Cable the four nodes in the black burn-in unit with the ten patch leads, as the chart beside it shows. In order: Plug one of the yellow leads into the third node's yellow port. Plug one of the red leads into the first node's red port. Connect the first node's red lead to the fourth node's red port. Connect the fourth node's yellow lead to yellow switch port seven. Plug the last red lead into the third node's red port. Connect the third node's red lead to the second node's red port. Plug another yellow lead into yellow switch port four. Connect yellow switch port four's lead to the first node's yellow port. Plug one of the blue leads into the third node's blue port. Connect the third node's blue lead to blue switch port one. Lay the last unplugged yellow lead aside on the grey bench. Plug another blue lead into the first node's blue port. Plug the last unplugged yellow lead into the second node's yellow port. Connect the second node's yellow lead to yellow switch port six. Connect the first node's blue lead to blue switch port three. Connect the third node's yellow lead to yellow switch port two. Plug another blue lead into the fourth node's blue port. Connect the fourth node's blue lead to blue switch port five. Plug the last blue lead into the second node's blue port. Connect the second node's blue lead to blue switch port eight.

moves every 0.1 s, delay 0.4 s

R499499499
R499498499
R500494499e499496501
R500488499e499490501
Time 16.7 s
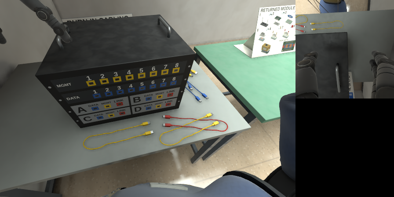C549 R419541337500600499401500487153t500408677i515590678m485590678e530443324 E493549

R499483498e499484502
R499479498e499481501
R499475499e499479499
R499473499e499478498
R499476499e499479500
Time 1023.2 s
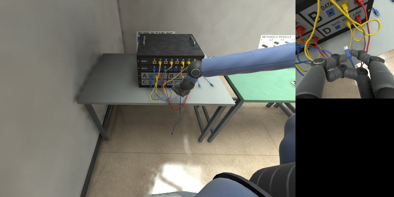C546 R557670424504581558588525460000t500498667i515524678m485475619e649549348 E486546

hold
hold
hold
hold
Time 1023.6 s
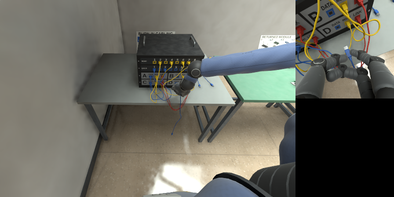C546 R557670424504581558588525460000t500498667i515524678m485475619e650549348 E486546

hold
hold
hold
hold
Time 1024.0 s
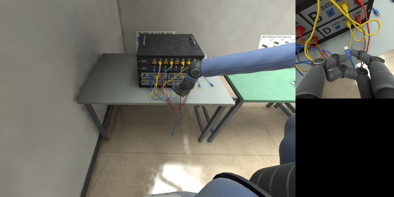C546 R557670424504581558588525460000t500498667i515524678m485475619e650549348 E486546

hold
hold
hold
hold
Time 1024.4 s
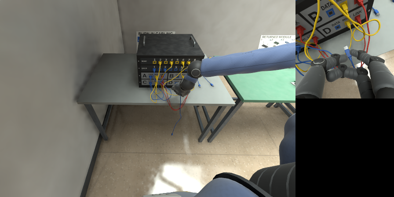C546 R557670424504581558588525460000t500498667i515524678m485475619e650549348 E486546

hold
hold
hold
hold
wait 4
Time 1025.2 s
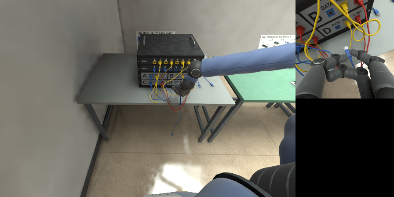C546 R557670424504581558588525460000t500498667i515524678m485475619e650549348 E486546

hold
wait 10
R499502508
R499505517
R499508525499500501500
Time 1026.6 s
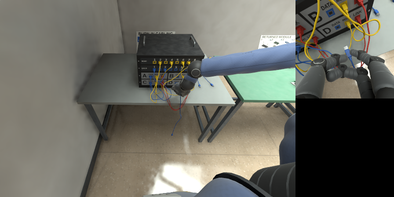C546 R557670424504581558588525460000t500498667i515524678m485475619e650549348 E486546

R499509528
R499508528e491504508
R499506525e491503508
R500504522e493504505
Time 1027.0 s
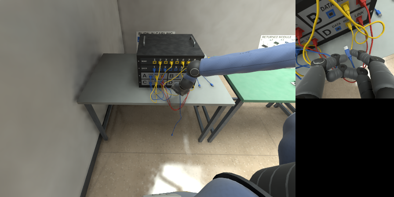C546 R557672429504581558588525459000t500498667i515524678m485475619e648550349 E486546

R500504519e493503507
R500503517500500500500
R499502515
R499501509
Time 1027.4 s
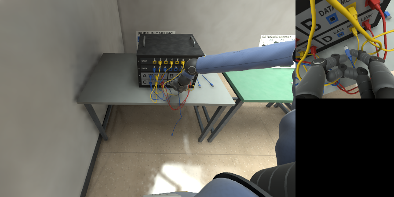C546 R557676441503582557588525459000t500498667i515524678m485475619e644551353 E486546

hold
hold
hold
hold
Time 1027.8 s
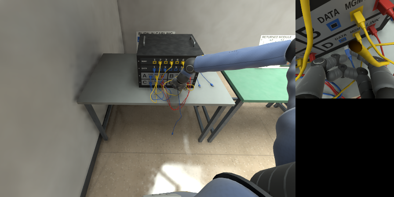C546 R557679449503582557588525459000t500498667i515524678m485475619e641552355 E486546

R499498500
hold
hold
R499498499
